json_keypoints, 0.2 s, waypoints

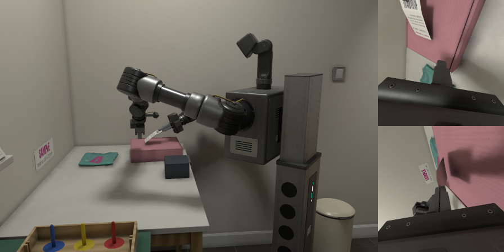R 675 -54 138, 43 83 -35, -25 -27 -93, 0. L 662 125 141, 42 -40 -82, -59 56 -58, 0. Base. Camera -487 1250 534, 58 -79 -21, -80 -59 0
{"right": {"points": [623.6, -153.7, 179.9, 677.2, -50.9, 147.1, 672.1, -56.3, 128.2]}, "left": {"points": [612.2, 172.6, 238.8, 656.3, 130.5, 135.0, 668.2, 119.3, 146.5]}, "base": [0.0, 0.0, 0.000]}

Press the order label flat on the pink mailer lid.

{"right": {"points": [621.3, -155.0, 162.1, 674.8, -53.9, 124.2, 669.1, -60.0, 105.6]}, "left": {"points": [632.5, 116.4, 228.4, 675.8, 74.9, 123.8, 689.1, 62.2, 136.8]}, "base": [-0.2, 0.0, 0.000]}
